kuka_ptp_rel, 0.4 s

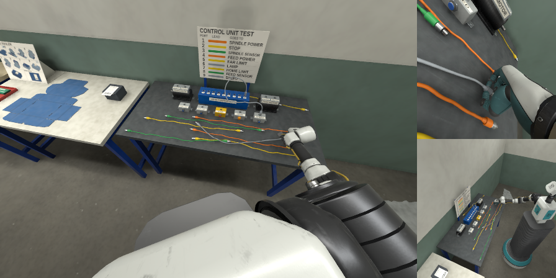R joints 2 44 60 21 -38 22, 365 -666 2, -11 -18 -98, 86 -51 0, 2, tips 18 35 105, 18 59 107, 6 45 63, -10 43 56, -22 42 51. Torso joints 438. Base. Head -18 55. Camera 59 -29 730, 54 -18 -82, -32 -95 0

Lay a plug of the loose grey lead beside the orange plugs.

PTP_REL {A1 0.58, A2 0.21, A3 -1.62, A4 1.09, A5 0.96, A6 -1.41}
GRIP(0.0)
